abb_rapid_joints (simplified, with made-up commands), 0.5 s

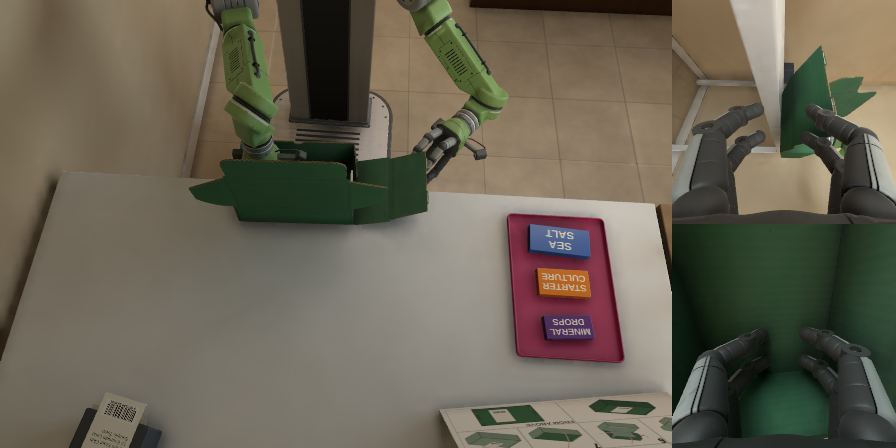R joints -16 3 62 37 37 -116 51, 574 -60 881, 13 1 -99, 99 6 13, 33, tips 19 -24 146, 18 25 147, -18 25 147, -18 -24 146. L joints 47 -29 64 27 124 -103 94, 479 262 867, 79 -62 -1, 0 -1 100, 45, tips 18 31 146, 18 -30 146, -18 -30 146, -18 29 146. Torso joints 723. Base. Camera 1129 147 1932, -43 -5 -90, -9 100 -1
T_ROB_R: MoveAbsJ [-16.2,2.6,62.3,36.9,37.1,-115.8,51.0], v10, fine, tool0;
T_ROB_R: g_MoveTo 33.4;
T_ROB_R: Set_thumb [18.6,-24.3,146.5];
T_ROB_R: Set_index [18.4,25.0,146.6];
T_ROB_R: Set_middle [-18.4,25.1,146.7];
T_ROB_R: Set_ring [-18.4,-24.5,146.4];
T_ROB_L: MoveAbsJ [47.3,-28.8,63.9,26.6,124.2,-103.5,94.1], v10, fine, tool0;
T_ROB_L: g_MoveTo 45.0;
T_ROB_L: Set_thumb [18.5,30.7,146.2];
T_ROB_L: Set_index [18.4,-30.3,146.5];
T_ROB_L: Set_middle [-18.4,-30.4,146.4];
T_ROB_L: Set_ring [-18.4,28.6,146.2];
Set_torso [723.1];
Set_base [0.0,0.0,0.0];

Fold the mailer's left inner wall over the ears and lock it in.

T_ROB_R: MoveAbsJ [-16.3,2.2,61.4,37.4,36.0,-114.3,50.5], v10, fine, tool0;
T_ROB_R: g_MoveTo 34.7;
T_ROB_R: Set_thumb [19.2,-25.1,147.3];
T_ROB_R: Set_index [18.4,25.3,146.7];
T_ROB_R: Set_middle [-18.4,25.6,146.5];
T_ROB_R: Set_ring [-18.4,-27.6,147.5];
T_ROB_L: MoveAbsJ [38.6,-20.6,67.7,24.4,125.1,-114.1,108.2], v200, fine, tool0;
T_ROB_L: g_MoveTo 44.9;
T_ROB_L: Set_thumb [18.5,30.8,146.2];
T_ROB_L: Set_index [18.4,-30.4,146.4];
T_ROB_L: Set_middle [-18.4,-30.7,146.3];
T_ROB_L: Set_ring [-18.4,32.7,147.0];
Set_base [0.1,0.0,0.0];
